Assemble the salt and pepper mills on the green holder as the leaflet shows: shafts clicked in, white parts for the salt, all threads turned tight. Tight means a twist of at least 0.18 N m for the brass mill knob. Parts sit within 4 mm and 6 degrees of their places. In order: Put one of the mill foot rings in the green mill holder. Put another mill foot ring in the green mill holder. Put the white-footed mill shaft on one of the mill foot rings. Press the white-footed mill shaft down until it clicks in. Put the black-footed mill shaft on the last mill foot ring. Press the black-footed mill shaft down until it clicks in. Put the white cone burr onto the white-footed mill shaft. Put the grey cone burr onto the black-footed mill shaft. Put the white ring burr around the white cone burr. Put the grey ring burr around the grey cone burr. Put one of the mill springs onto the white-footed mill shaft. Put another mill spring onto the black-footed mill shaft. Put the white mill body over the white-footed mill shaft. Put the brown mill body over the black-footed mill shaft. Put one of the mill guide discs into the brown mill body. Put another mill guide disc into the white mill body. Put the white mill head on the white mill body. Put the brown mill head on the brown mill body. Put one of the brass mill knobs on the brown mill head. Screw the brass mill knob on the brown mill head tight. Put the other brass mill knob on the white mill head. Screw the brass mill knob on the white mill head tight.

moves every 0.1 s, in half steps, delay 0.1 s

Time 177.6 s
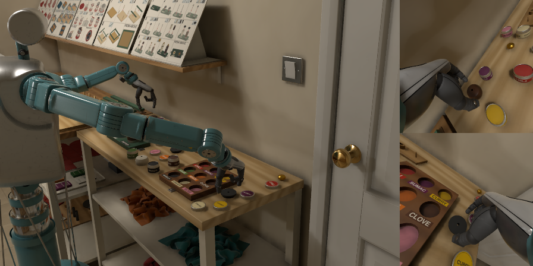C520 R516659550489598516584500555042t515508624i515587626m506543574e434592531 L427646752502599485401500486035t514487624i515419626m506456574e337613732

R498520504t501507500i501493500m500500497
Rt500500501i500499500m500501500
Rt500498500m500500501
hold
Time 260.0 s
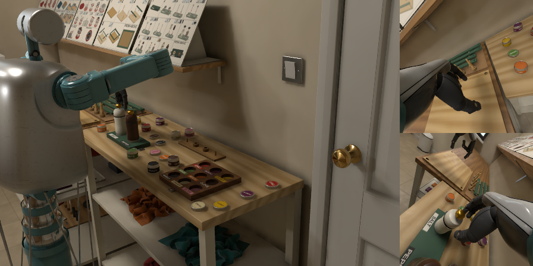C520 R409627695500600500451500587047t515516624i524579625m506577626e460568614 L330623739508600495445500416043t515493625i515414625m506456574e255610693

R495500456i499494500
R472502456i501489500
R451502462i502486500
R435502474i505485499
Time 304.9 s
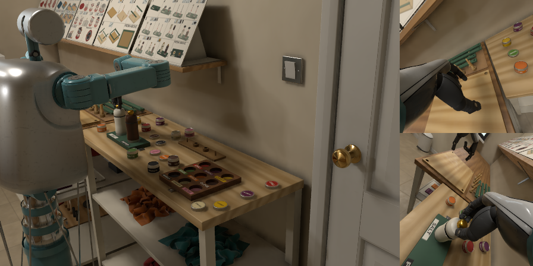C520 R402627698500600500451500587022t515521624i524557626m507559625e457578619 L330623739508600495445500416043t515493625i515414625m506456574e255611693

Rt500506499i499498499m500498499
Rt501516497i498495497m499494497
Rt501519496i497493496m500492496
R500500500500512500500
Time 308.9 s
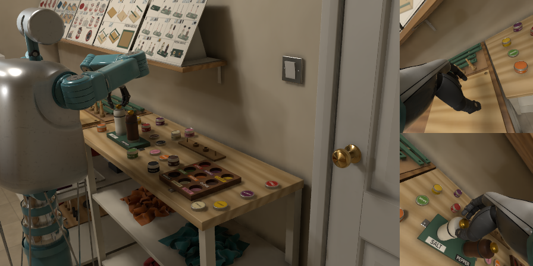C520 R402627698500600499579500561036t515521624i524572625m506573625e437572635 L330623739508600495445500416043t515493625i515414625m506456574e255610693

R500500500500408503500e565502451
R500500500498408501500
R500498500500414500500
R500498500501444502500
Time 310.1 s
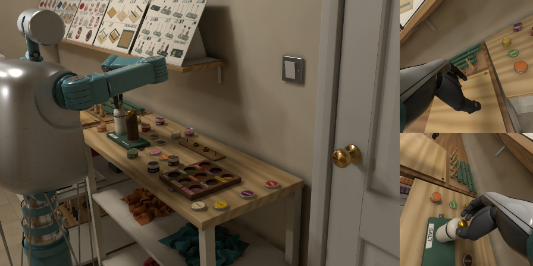C520 R402627698500600500499500600028t515524624i524567625m506567625e455575622 L330623739508600495445500416043t515493625i515414625m506456574e255611693

Ri500495500m500495500
Ri500495500m500495500
Ri500495500m500495500
R500502500i500494500m500495500
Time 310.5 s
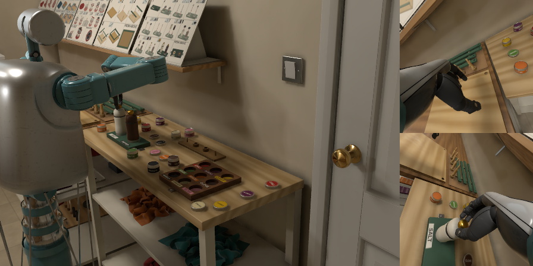C520 R402628698500600500499500600024t515522624i524561626m506561625e455575622 L330623739508600495445500416043t515493625i515414625m506456574e255611693

R500504500500502500500i500494500m500500499
R500504500500514500500i500494500m500501500
R500502500500530500500t500503500i500498500m500498500e485488514
R499500498500538500500t501511498i499496497m500494498
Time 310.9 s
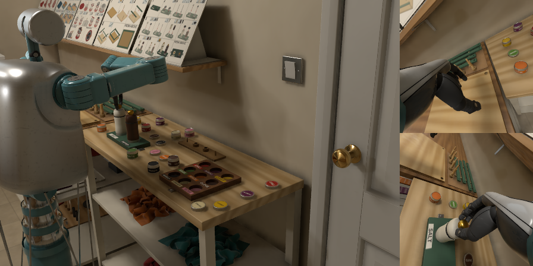C520 R402628698500600500503500600021t515521624i524555626m506560625e454575623 L330623739508600495445500416043t515493625i515414625m506456574e255611693

R499500498499538498500t501515497i498494497m499492497
R502500499499538498500t502516497i498493497m499491496
R502498499500538500500t502516496i498492497m499489495
R500498500500538500500t501518495i498491496m500488494
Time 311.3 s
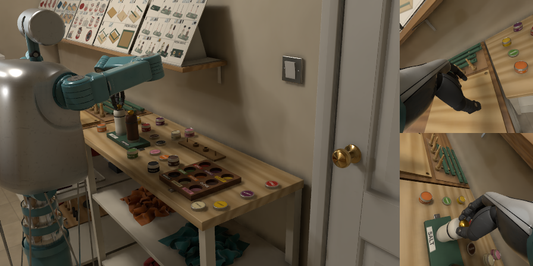C520 R402628698500600499530501595016t515525624i524554625m506559626e450573626 L330624739508600495445500416043t515493625i515414625m506456574e255611693

R499500498500538500500t501520494i497490496m499487494
R499498498500536500500t501521494m499486494
R499498498500532500500
R499500498500528500500m500486493
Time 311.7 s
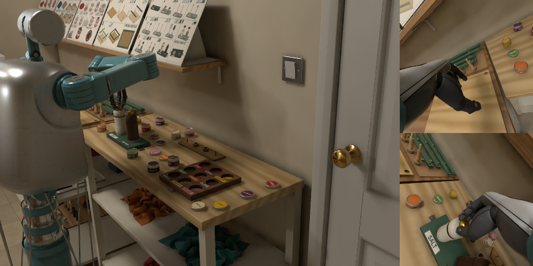C520 R402628698500600500555500584015t515527624i523554625m506559626e445573630 L330624739508600495445500416043t515493625i515414625m506456574e255611693

R498500497500522500500
R498500497500512500500e488492507
hold
hold
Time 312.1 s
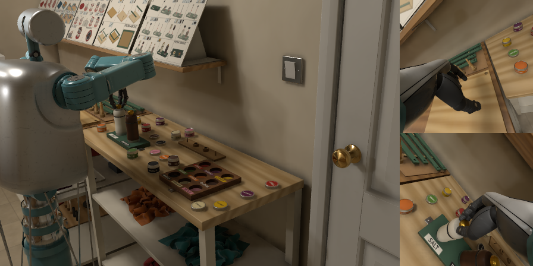C520 R402628698500600500567500574015t515527624i523554625m507560626e442573633 L330624739508600495445500416043t515493625i515414625m506456574e255611693

hold
hold
R498500497498516501500
R498500497498530501500
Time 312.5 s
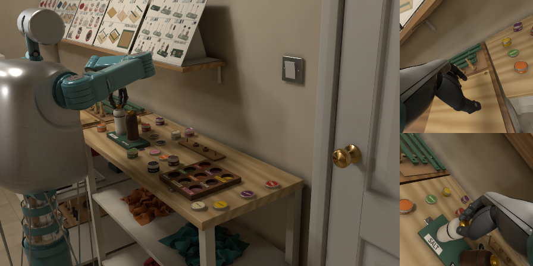C520 R402628698500600500568500573015t515527624i523554625m507560626e442573633 L330624739508600495445500416043t515493625i515414625m506456574e255611693

R496500498498536501500
R496500498500538500500
R495498496500536500500
R495498496498532501500
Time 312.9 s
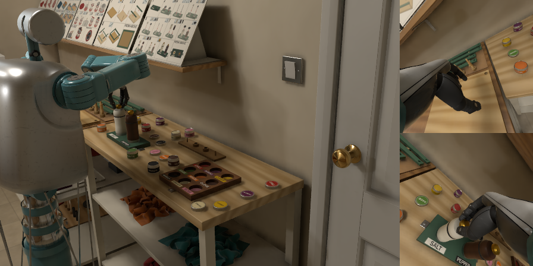C520 R403628698500600500585500552015t515527624i523554625m507560626e436574636 L330624739508600495445500416043t515493625i515414625m506456574e255611693

R495500496498526501500t502519494m498484492
R493500498500522500500
R493500498500512500500
R493500498498504501500
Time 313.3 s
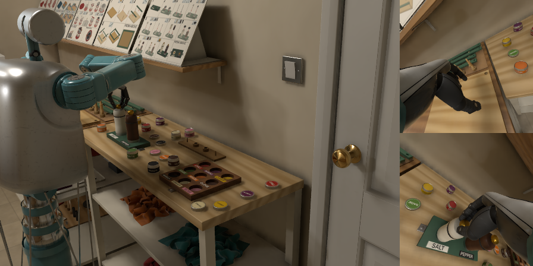C520 R403628698501600500594499535015t515528624i523554625m505560626e432575639 L330624739508600495445500416043t515493625i515414625m506456574e255611693

hold
hold
hold
hold
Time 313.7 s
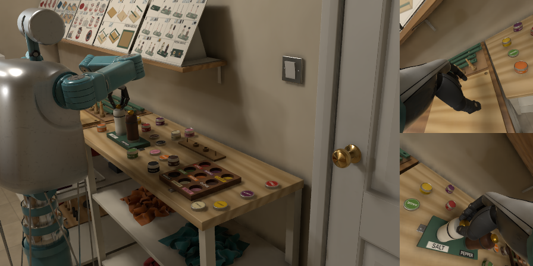C520 R403628698501600500594499534014t515528624i523554625m505560626e431575639 L330624739508600495445500416043t515493625i515414625m506456574e255611693

R493498498t500511497i499494498m501490496
Rt500502500i500499500m500498500
Rt500499500i500501500m500501500
R493498498t500498500
Rt500498500i499501499m500501499
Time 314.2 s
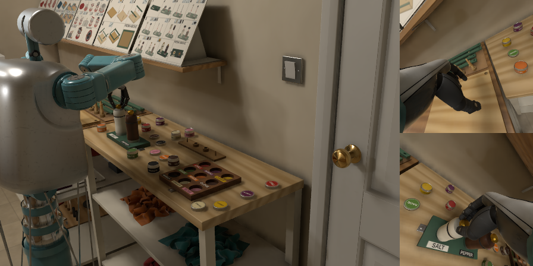C520 R403628698501600500594500534018t515527624i524557626m505563627e431575639 L330624739508600495445500416043t515493625i515414625m506456574e255611693

Rt500497500i499501499m499501499
R497496500t500493500i500509499m500507499
R497494500501494502500i500515498m501509498
R498494501501464502500t500497500i500515498e528488487
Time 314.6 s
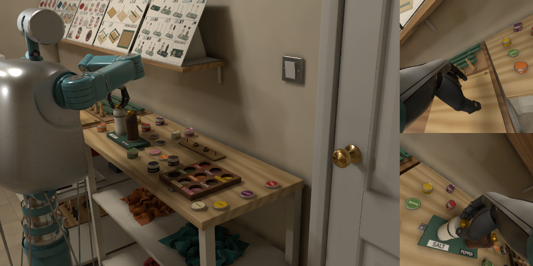C520 R402627698500600500594500535029t515522624i523563625m504568626e431575639 L330624739508600495445500416043t515493625i515414625m506456574e255611693

R501498502500434500500t500501501i500507500m502502500
R503500500500418500500i501500501
R499500498498414501500t500502500e565492456
R499500498498414501500m500499500
